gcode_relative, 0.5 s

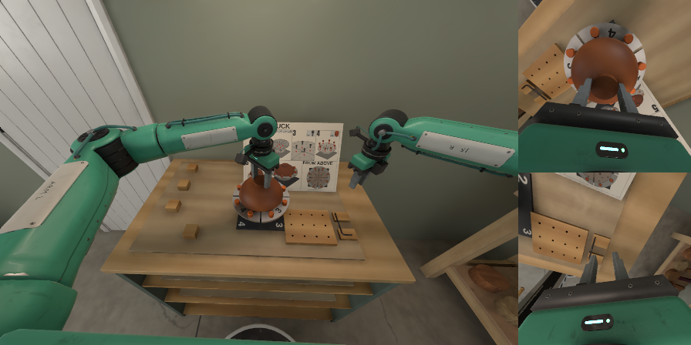R 565 -314 188, 1 1 -100, 48 -88 0, 29. L 567 10 190, -1 0 -100, 70 71 0, 49. Base. Camera 140 1 604, 75 3 -67, 3 -100 0

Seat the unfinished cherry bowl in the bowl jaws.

T2 G91 G1 X0.1 Y0.1 Z-18.9 A0.0 B0.0 C0.0 S39.2
